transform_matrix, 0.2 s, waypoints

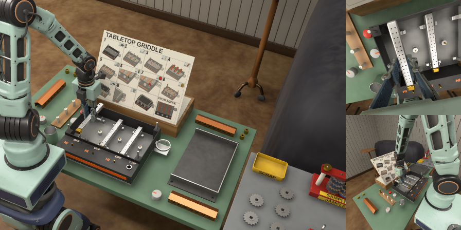R 348 -57 119, 0 0 -100, -4 -100 0, 21. Base. Camera -604 -692 1241, 69 20 -70, 35 -93 8
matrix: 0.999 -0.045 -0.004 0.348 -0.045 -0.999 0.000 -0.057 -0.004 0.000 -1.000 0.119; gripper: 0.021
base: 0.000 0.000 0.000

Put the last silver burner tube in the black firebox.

matrix: 0.999 -0.045 -0.003 0.348 -0.045 -0.999 0.000 -0.057 -0.003 0.000 -1.000 0.118; gripper: 0.016
base: 0.001 0.000 0.000
